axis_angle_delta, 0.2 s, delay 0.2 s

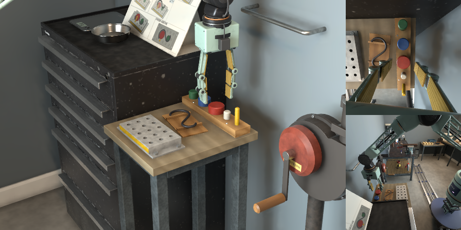R 995 -18 62, 0 0 -100, 99 -15 0, 80. Camera -7 -1423 858, 45 77 -45, 85 -52 -3

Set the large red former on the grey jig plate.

position: 0.0 0.1 -0.8; rotation: -0.53 -0.85 -0.02 0.1
